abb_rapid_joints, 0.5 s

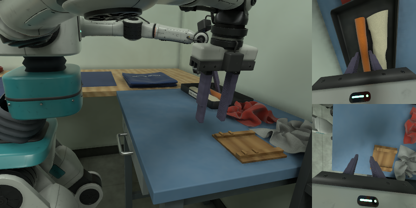R joints 105 68 -99 105 -77 88 -50, 436 -320 912, 1 14 -99, 100 -5 0, 46. L joints 92 1 -107 31 -84 65 -62, 723 98 847, 35 -2 -94, -93 4 -35, 37. Torso joints 290. Base. Camera 163 -715 1087, 30 90 -31, 95 -31 3
T_ROB_R: MoveAbsJ [105.1,67.7,-99.0,104.6,-76.8,88.2,-50.2], vmax, fine, tool0;
T_ROB_R: g_MoveTo 46.0;
T_ROB_L: MoveAbsJ [91.9,1.2,-106.5,30.7,-84.2,64.7,-61.6], vmax, fine, tool0;
T_ROB_L: g_MoveTo 37.5;
Set_torso [290.2];
Set_base [0.0,0.0,0.0];

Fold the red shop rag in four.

T_ROB_L: MoveAbsJ [91.5,0.0,-106.2,28.0,-83.8,65.2,-63.3], vmax, fine, tool0;
T_ROB_L: g_MoveTo 42.5;
